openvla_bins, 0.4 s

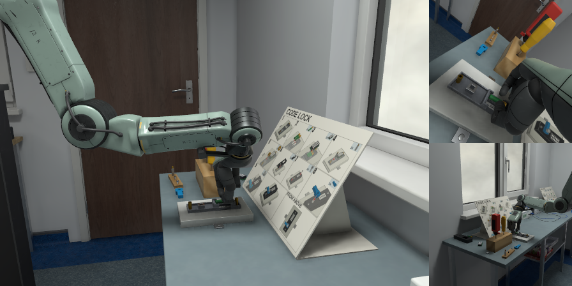R 28 157 885, 1 97 26, -19 -25 95, 4, tips 22 39 128, 24 73 131, 8 52 88, -13 49 78. Base. Camera 398, -1 -97 -24

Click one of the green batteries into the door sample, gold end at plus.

128 127 128 128 128 128 1 128 131 128 128 125 128 128 128 128 128 127 129 128 128 128
